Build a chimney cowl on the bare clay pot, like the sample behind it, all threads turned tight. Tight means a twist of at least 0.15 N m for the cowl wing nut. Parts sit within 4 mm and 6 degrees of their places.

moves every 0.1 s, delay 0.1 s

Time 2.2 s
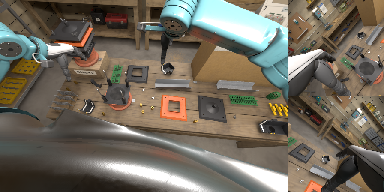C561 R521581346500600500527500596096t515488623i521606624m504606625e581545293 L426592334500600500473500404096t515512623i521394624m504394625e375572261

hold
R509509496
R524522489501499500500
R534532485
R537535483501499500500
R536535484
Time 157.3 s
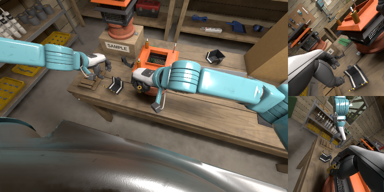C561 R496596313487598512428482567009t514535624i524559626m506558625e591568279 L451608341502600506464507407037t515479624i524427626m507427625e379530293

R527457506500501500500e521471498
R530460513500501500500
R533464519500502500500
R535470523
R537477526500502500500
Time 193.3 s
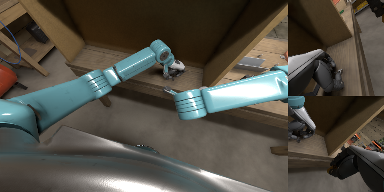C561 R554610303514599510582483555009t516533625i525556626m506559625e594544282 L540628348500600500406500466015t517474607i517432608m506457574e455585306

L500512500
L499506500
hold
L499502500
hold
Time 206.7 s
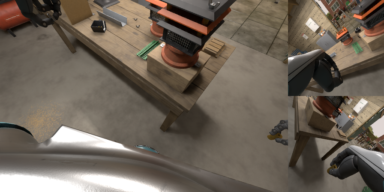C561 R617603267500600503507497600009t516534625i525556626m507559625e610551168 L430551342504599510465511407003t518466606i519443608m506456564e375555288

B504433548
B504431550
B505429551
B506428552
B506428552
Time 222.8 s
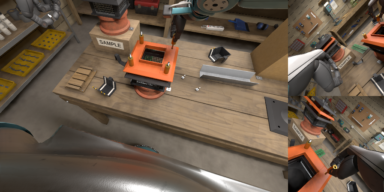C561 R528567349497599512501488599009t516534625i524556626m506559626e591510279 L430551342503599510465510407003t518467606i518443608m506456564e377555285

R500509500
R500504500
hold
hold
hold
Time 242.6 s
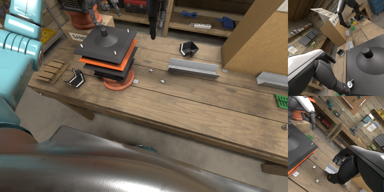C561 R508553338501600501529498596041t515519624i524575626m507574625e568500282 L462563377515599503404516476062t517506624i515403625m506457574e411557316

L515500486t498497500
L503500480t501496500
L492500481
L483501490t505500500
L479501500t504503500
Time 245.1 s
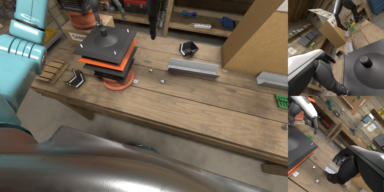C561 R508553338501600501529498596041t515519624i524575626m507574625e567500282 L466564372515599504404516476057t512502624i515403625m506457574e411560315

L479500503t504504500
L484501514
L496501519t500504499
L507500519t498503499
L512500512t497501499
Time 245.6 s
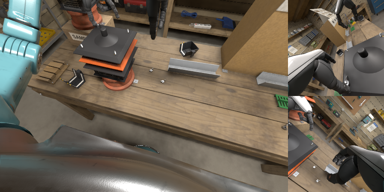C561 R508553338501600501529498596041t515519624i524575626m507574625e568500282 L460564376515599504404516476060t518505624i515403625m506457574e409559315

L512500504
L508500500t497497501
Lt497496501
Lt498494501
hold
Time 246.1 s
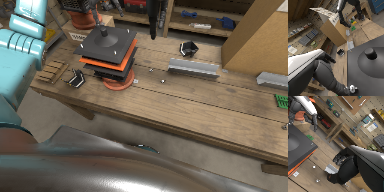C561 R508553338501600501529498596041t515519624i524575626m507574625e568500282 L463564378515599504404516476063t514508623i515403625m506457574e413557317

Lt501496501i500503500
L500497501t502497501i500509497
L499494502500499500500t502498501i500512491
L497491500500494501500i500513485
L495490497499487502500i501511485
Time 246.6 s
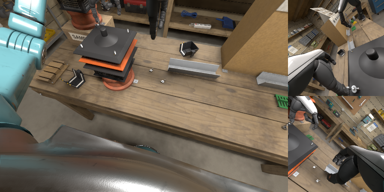C561 R508553338501600501529498596041t515519624i524575626m507574625e568500282 L463563378515599504405516475056t514506624i515415620m506457574e413557317

L491492494499478503500i501510490
L489497493498472503500i502510496e477504487
L488501492498468503500i501510499
L488503492497465504500i501511500
L488504492496464503500t500489501i500503498m500500499
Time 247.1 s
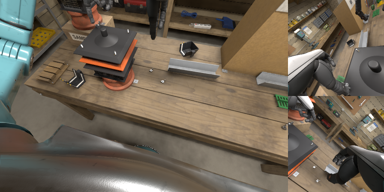C561 R508553338501600501529498596041t515519624i524575626m507574625e568500283 L458561375507600506425509434046t515505624i517431607m506457574e404558312

L488504493496464502500t500499500i500501500m500499500
L489505494496464502500t500495500i500503501
L491505495497464501500t500496497
L493506496497464501500t500492493
L494506496498464500500t500492491e509497507
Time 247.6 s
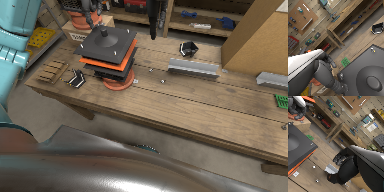C561 R508553338501600501529498596041t515519624i524575626m507574625e568500283 L452563372500600502482502402036t515497624i518437608m506456574e401559310

L497506498498466500500t501489484e505489508
L498506499499468500500t501487487e503483508
L498506500499472500500t501489491e504482507
L499505500500476500500t501491497e505485506
L500503500500481500500t501490499e505484506
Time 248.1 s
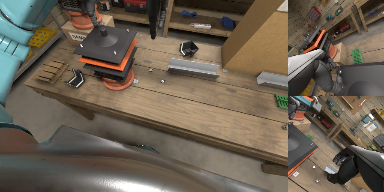C561 R508553338501600501529498596041t515519624i524575626m507574625e568500282 L450566371500600500538500408018t516480607i518438608m506456574e404553314

L501502500500486500500t501490500i500502499e502483504
L500504500500492500500t501492497i502510495m500500498e498488501
L500508500t500501500i500500499m500501500e496494499
L500509500t500498500m500500501e496498498
L500507500500503500500t500498499i500499500m500500501e494498497
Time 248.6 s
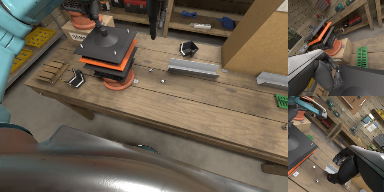C561 R508553338501600501529498596041t515519624i524575626m507574625e568500282 L450569371500600500554500416007t517471606i519442606m506457573e405547315

L500504500500516500500t501490496i502508496m500500497e486499492
L500502501500531500500t500499500i500499501m499500500e476499485
L500500501500544499500i499496502m500500501
L500501501500551499500t499501502i498495503
L500501501500554500500
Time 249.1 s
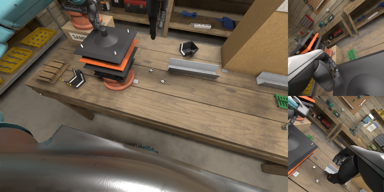C561 R508553338501600502529498596041t515519624i524575626m507574625e568500283 L450571371500600500507500400005t518468606i518439607m506457574e396546310

L499500501500555500500t499501501i499498501
L500500502500556499500
L500501502500556499500t498501500i500500499
L501500502500555499500i500501499
L501500501500554499500i500502499
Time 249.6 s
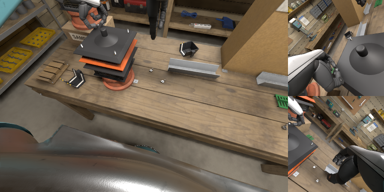C561 R508553338501600502529498596041t515519624i524575626m507574625e568500283 L450571372499600500420500439008t519469607i517435609m506456574e389546304

L501500501500549499500t496500500
L501500500500541500500t497500500i500502499
L501500500500525500500t498497499i501504498m500500499e520493515
Lt498494497i501507496m500500497
Lt498492496i502509495
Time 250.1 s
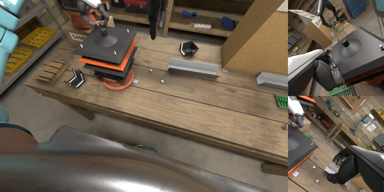C561 R508553338501600501529498596041t515519624i524575626m507574625e567500282 L451570372500600501400500502008t521468607i517435609m506456574e402546314

Lm500500497
Lm500500497
Rt500497501i500504501m499496498 L500499499500502500500m500500497
Rt500488502i498515502m498483488 Lm500500497
Rt500477501i496524500m499471468 Lm500500497
Rt500474498i493524497m500475458
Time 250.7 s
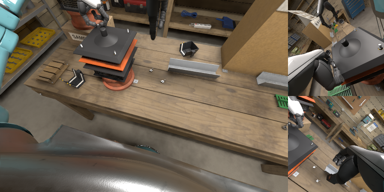C561 R508553338501600501529498596044t515515625i523580627m506568622e568500282 L451571372500600500400500503005t522466605i518436608m506456569e402545314

Rt500481497i494517496m501487464 Li502509496m500500497
Ri495509497m501497484
Rm501498493 Lt497494497m500500497
Ri499501500m500500496
Rt500499500
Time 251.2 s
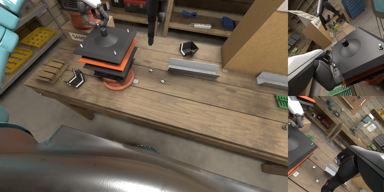C561 R508553338501600501529498596071t515489623i515606623m506543578e568500282 L451571372500600500400500503005t522466606i518437608m506456565e402545314

Lt496496498i501507497m500499499
Lt496497499i501506498
R503501498t500503501i500497501 L500499499500500500500i501505498
R520508492500497500500t500509502i500492502 L500499499500495500500t496500499i500503498m500500502
R540516485500495500500t500513501i500489501 L500499499500489500500t496504501i500499499m500501507
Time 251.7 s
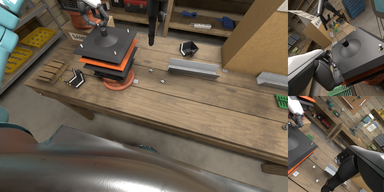C561 R509553337501600502529498596070t515489623i515604624m506544574e568500282 L451570372500600500400500501006t521466606i517436609m506455563e402545314

R550520481500494500500t500512501i500488501 L500495500500486500500t496507501i500497499m500501507
R550520480499493500500t500509498i500488494e554508480 L500489500500487500500t497507501i500496499m500500506
R549520480499493500500t500508493i500488488e553509475 L499479500t497506500m500500506
R550520480499494500500t500511485i501488483e551513472 L500472500500498500500t499503499
R551520481499494500500t501510484i501490487e549518469 L501479500t500500499
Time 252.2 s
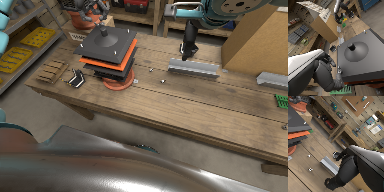C561 R535564327500600502517498598041t515507621i515583617m506544574e595504274 L451564372500600500402500482016t517475607i517432607m506456573e398544312

R550520481500493500500t501509488i501490494e546519464
R549520481500493500500t501511494i501490498e545520458 L499500500t500499500
R549520480499494500500t501510498i501495500e539522456
R550520480499494500500t500505499i500496500e534522452
R550520481499494500500i500498500
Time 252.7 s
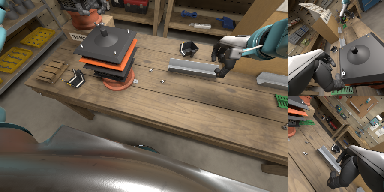C561 R561574317500600501505499600019t517523607i517570608m506544574e619515254 L451560372500600500402500482015t517474606i517432607m506456574e399542313

R550519481500494500500
R550519481500493500500t500501500
R550520481500493500500t500499500i500498500
R550520481499494499500t501503499i501495498m500500498
R550521480499494499500t500501500i500499500m501500500
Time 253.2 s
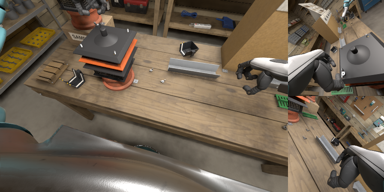C561 R588585307499600501493499600017t517524606i517567608m506544574e632528225 L451560372500600500402500482015t517474606i517432607m506456574e399542313

R550520481500493500500t501504499i501497499m500500499
R550520481500493500500t500501501i499502501m500500501
R550520481500493499500
R550520481499493499500
R550520481499493499500i500501500
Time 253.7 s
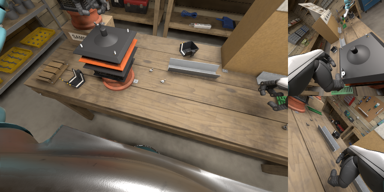C561 R615595297499600501482499598014t517526607i517567608m506543574e631538204 L451560372500600500402500482015t517474606i517432607m506456574e399542313

R550520481500493499500
R550520480500493500500
R550519480500493500500
R549520481500493499500
R549520481500493499500
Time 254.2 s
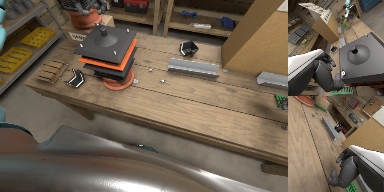C561 R641606287499600500470499595014t517526607i517567608m506544574e630540199 L451560372500600500402500482015t517474606i517432607m506456574e399542313

R547520482499494499500
R536520487500495499500
R521518493
R509511497500499499500
R503504499
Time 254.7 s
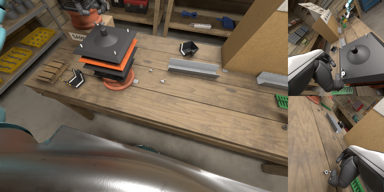C561 R659616280500600500462499593014t517526607i517567608m506544574e632540207 L451560372500600500402500482015t517474606i517432607m506456574e399542312

hold
hold
hold
hold
R501515501
R502530502
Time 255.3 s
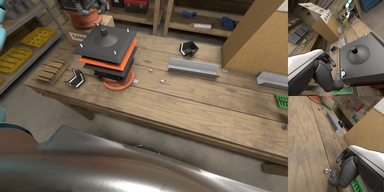C561 R660617280500600500462500593014t517526607i517567608m506544574e632540208 L451560372500600500402500482015t517474606i517432607m506456574e399542313

R501534501
R500527500
R500518500500500500500e499510508
R500512500
R500507499
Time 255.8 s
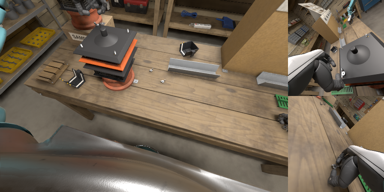C561 R660631280500600500462500592014t517526607i517567608m506544574e632544215 L451560372500600500402500482015t517474606i517432607m506456574e399542313

hold
hold
Rt501505499i501495500
Rt501505500
hold
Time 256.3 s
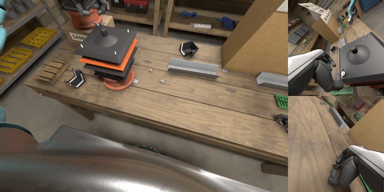C561 R660632280500600500462500593011t517528606i518565607m506544574e632545216 L451561372500600500402500482015t517474606i517432607m506456574e399542313

Ri500496500
Rt500502500i500496501
Ri500496501
Rt500503500i500496501
Rt500503500i501495500
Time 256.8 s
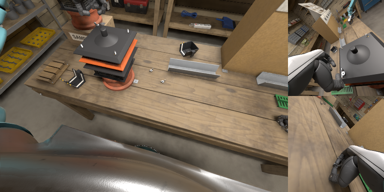C561 R660632280500600500462500593004t518532607i518560608m506544574e632545216 L451561372500600500402500482015t517474606i517432607m506456574e399542313

Rt500501500i500499500
Rt500501499i500498499m500500499
Rt500502498i500497498m500500497
hold
Rt501504499i501496499m500500497
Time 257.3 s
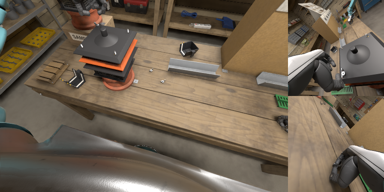C561 R660632280500600500462500593002t518533606i518558607m506544572e632545216 L451561372500600500402500482015t517474606i517432607m506456574e399542313

Rm500500497
Rt500503499m500500497
Rm500500497
Rm500500497
R500499500
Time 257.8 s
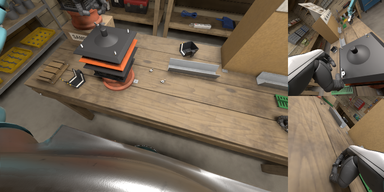C561 R660632280500600500462500593002t518533606i519557608m506544568e632545216 L451561372500600500402500482015t517474606i517432607m506456574e399542313

R500495500m500501497
R498484501500501500500
R494468502500503500500
R485458503500507500500
R475457505501512500500
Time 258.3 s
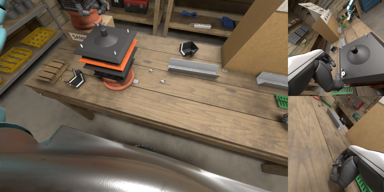C561 R658623281500600500465500594002t518534606i519557608m506545564e632542211 L451561372500600500402500482015t517474606i517432607m506456574e399542313

R468457508501516501500
R466457509501518501500
R465457509501518500500
R465457509501517500500
R465457509501517501500
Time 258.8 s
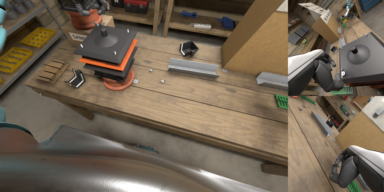C561 R641600285501600502493498600002t518534606i519557608m506545564e629538193 L451561372500600500402500482015t517474606i517432607m506456574e399542313

R465458508501518501500
R465458508502518500500
R465458509502518500500
R465458510501517500500
R465458509501517500500
